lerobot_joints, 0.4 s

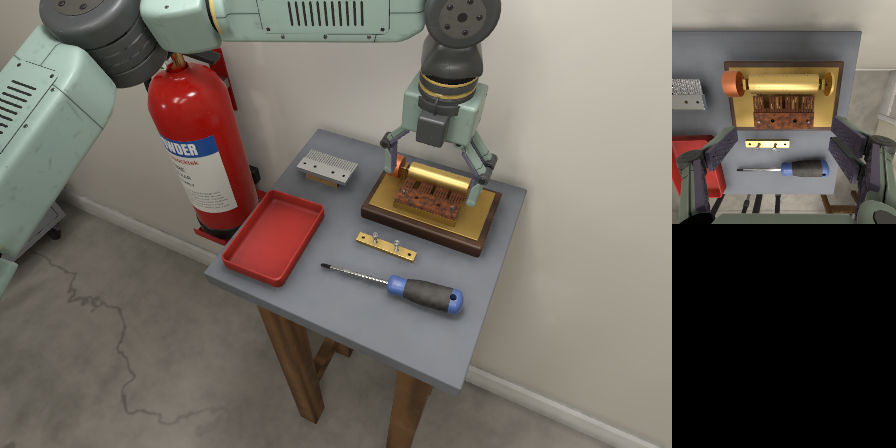R joints 14 108 91 81 72 92 -72, 555 -477 98, 0 0 -100, -39 -92 0, 109. Torso joints 616. Base. Camera 116 -397 547, 62 8 -78, 7 -100 -5
{"j1.pos": 13.7, "j2.pos": 107.7, "j3.pos": 91.2, "j4.pos": 80.9, "j5.pos": 72.5, "j6.pos": 91.7, "j7.pos": -71.6, "grip.pos": 91, "t1.pos": 615.7, "forward.pos": 0.0, "left.pos": 0.0, "turn_left.pos": 0.0}

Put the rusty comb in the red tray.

{"j1.pos": 13.4, "j2.pos": 105.4, "j3.pos": 93.3, "j4.pos": 82.8, "j5.pos": 74.5, "j6.pos": 88.9, "j7.pos": -72.5, "grip.pos": 91, "t1.pos": 615.7, "forward.pos": 0.0, "left.pos": 0.0, "turn_left.pos": 0.0}
